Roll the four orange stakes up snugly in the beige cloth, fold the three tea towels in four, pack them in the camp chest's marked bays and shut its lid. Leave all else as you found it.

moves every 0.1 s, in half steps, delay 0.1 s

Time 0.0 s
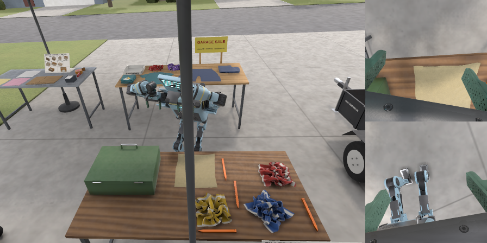C534 R424756683500600500406500535110e370730729 L497743637499600501594501467110e566720644

hold
R500496500e498506491 L500496500e498504494
R501486502e498516476 L500486503e490510485
R501472502e497514466 L500472503e488500486
R500460500e501498473 L500460500e493476498
R500450500e505474488 L501450502e495460507
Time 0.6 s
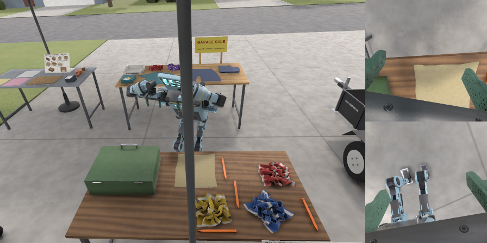C534 R424750683501600500406501535110e370731724 L497737637499600500594501467110e564718643

R501450502498500501500e506462498 L501450502e497458508
R500452500e505456503 L500450500498500501500e498454510
R500456500e504458507 L500456500e499456508
R500462500e502460506 L500462500e500462506
R500462500e502460506 L500462500e500460506
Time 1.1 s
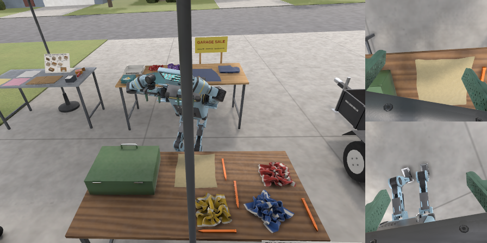C534 R424737684500600499406500535110e371720724 L497724638499600500594501467110e564707645

R500460500e502460506 L500460500e499458508
R500460500e504460505 L500460500e498460507
R500462500e504462505 L500462500e498460507
R500462500e504462505 L500462500e498460507
R500462500e503462503 L500464500e497462505
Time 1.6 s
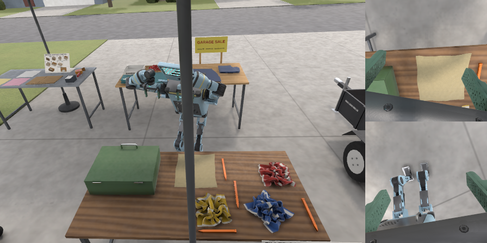C534 R424726684500600499406500535110e372709725 L497713638499600500594501467110e564696647

R502462499e503462503 L500462500e498462504
R502464499e502462506 L499464498e500460506
R499472498e501464507 L499472498e501464504
R499484498502500499500e498474507 L500486497502500499500e501474502
R499498498 L499498496
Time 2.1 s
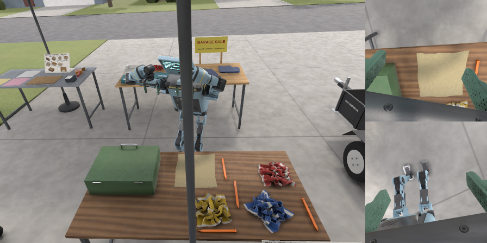C534 R424718683500600500406501535110e373700727 L497705638499600500594501467110e564686648

hold
hold
hold
hold
hold
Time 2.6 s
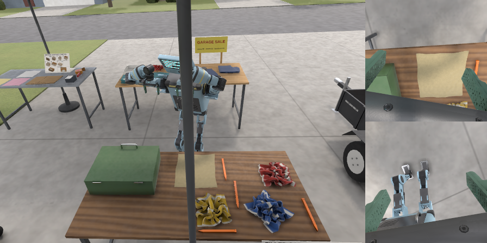C534 R424718683501600500406501535110e372700727 L497705637499600501594501467110e564687648

L500500500 B501504503
B503509507
B505514512
B507519516
B508524520
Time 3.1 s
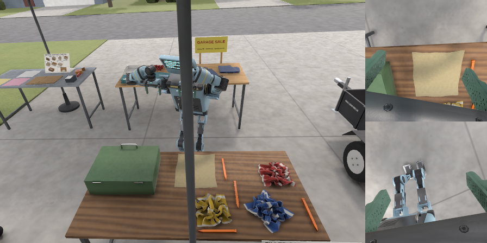C534 R431718677501600500405501531110e378700719 L505705633499600500595501470110e572687646

B509528523
B510531526
B511534528
B511536529
B511536530
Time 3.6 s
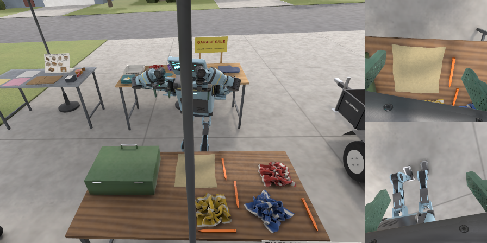C534 R454718659501600500402501522110e397700696 L532705623499600500598501480110e597687642

B511536530
B511536530
B511535529
B510532526
B509528523
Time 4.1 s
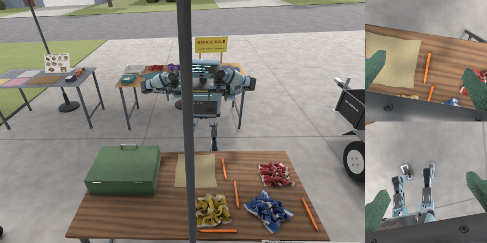C534 R481718642500600500401500511110e420700672 L563705615499600500600501490110e625687641

B508524521
B507520517
B506516513
B504511509
hold
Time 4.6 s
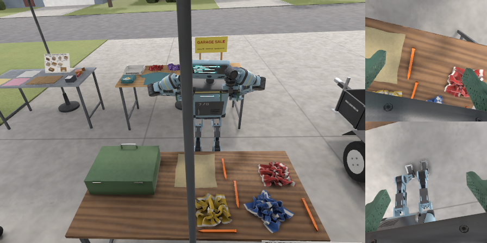C534 R496718634500600500400500505110e432700662 L579705612499600500600501496110e638687642

hold
R496500501
hold
hold
hold
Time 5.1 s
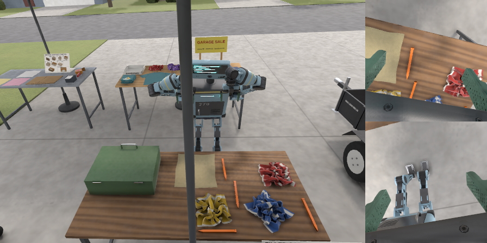C534 R496718634501600500400501505110e434700661 L579705612499600500600501496110e640686642

hold
hold
hold
B500499500
B500497500
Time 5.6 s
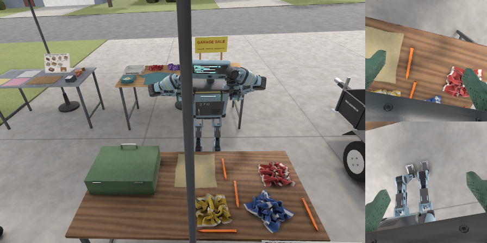C534 R496718634501600500400501505110e434700661 L579705612499600500600501496110e640686642

B501495500
B501493500
B501491500
B501489500
B501488500
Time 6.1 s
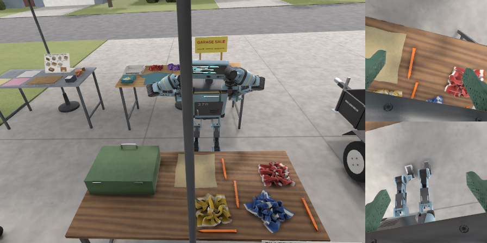C534 R492718634501600500400501505110e430700660 L575705612499600500600501496110e636687642

B501486500
B501484500
B502482500
B502481500
B502479500
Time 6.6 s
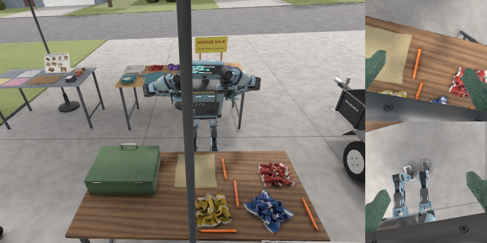C534 R483718633501600500400501505110e421700660 L566705611499600500600501496110e627686641

B502478500
B503476500
B503474500
B503473500
B502472499
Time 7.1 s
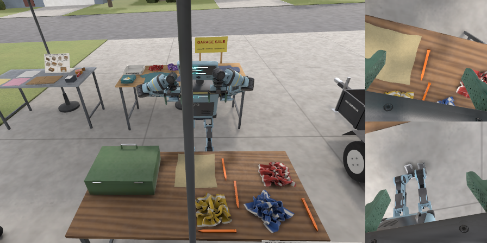C534 R470718632501600500400501505110e407700659 L553705610499600500600501496110e613687640

B503470499
B503469500
B503468500
B503466500
B504465500
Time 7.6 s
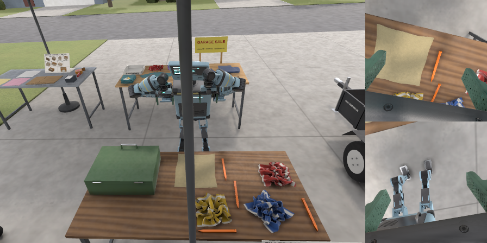C534 R452718632501600500400501505110e390700658 L535705610499600500600501496110e596687640

B504464500
B503464500
B503463500
B504462500
B504462500
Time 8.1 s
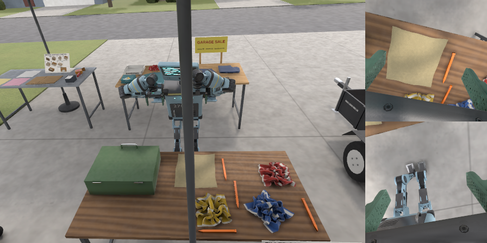C534 R432718631501600500400501505110e370700657 L515705609499600500600501496110e576686638

B504461500
B504460499
B504460499
B504460500
B504459500
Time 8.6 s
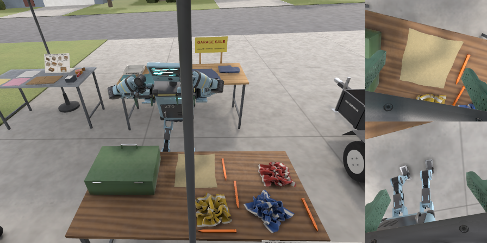C534 R410718630501600500400501505110e348700656 L493705607499600500600501496110e554686637

B504459500
B504459500
B504459500
B504459500
B504459500
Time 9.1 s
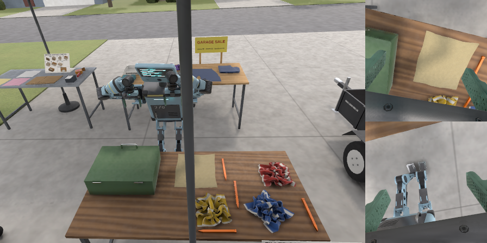C534 R388718628501600500400501505110e326700655 L471705606499600500600501496110e532686636

B504460500
B504460499
B504461499
B504461500
B504461500
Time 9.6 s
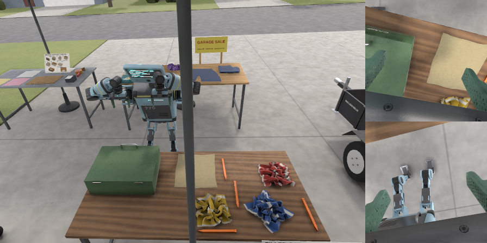C534 R368718627501600500400501506110e308700654 L451705605499600500600501496110e514686635

B504462500
B504463500
B503464500
B503465500
B503466500
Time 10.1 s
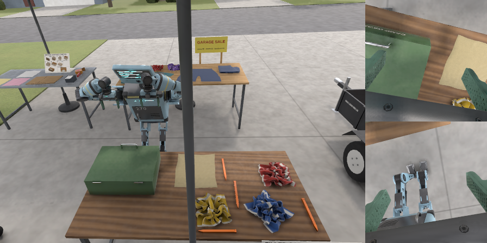C534 R348718626501600500400501506110e288700653 L431705604499600500600501496110e493686634

B503467500
B503468500
B503469500
B503470500
B503472499
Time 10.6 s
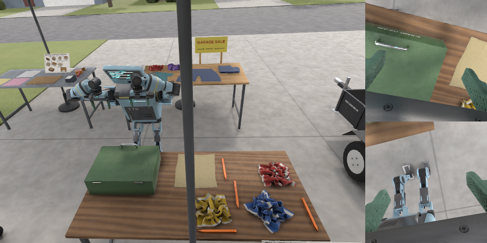C534 R328718625501600500400501506110e266700652 L411705603499600500600501496110e472686633

B503474499
B503475500
B502476500
B502478500
B502480500
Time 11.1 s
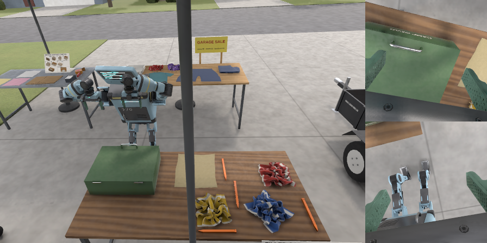C534 R316718625501600500400501506110e255700652 L399705602499600500600501496110e461686632

B502481500
B502483500
B502484500
B501486500
B501488500
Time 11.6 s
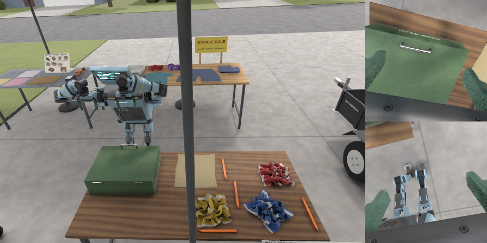C534 R305718624501600500400501506110e244700651 L388705602499600500600501496110e449686631

B501490500
B501492500
B501494500
B500496500
B500497500
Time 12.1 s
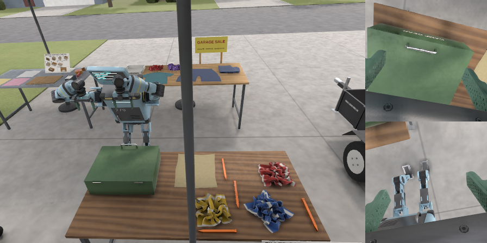C534 R301718624501600500400501506110e240700651 L384705601499600500600501496110e445686631

hold
B500499501
B501497504
B501494507
B502492509
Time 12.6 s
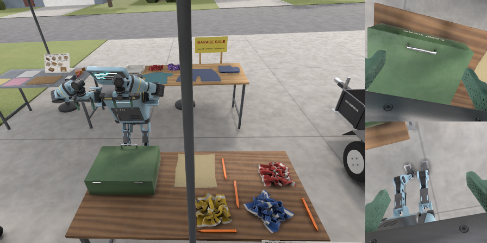C534 R301718623500600500400500505110e239700649 L384705602499600500600501497110e445686632

B502490511
B502489513
B503487516
B504485518
B504482521
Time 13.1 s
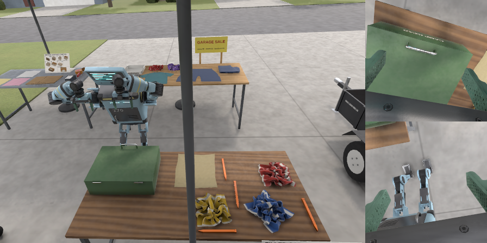C534 R300718619500600500400500499110e236700642 L384705602499600500600501502110e442686635

B504481523
B505479525
B505477527
B506476529
B506474531
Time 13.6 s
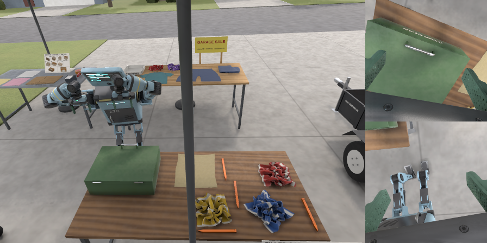C534 R297718611501600500401501489110e232700628 L383705602499600500599501512110e438687641

B506473533
B507471534
B507470536
B508468538
B508467539
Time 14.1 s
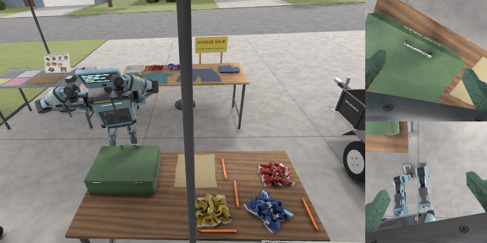C534 R296718602501600500402501478110e229700612 L382705603499600500597501524110e433686647

B508466540
B508465542
B509464543
B509463544
B510463545
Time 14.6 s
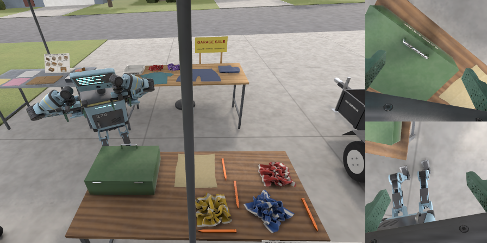C534 R296718587500600500408501461110e228700584 L380705603499600500592501540110e422686657

B510462546
B510461547
B509461547
B510460548
B510460548
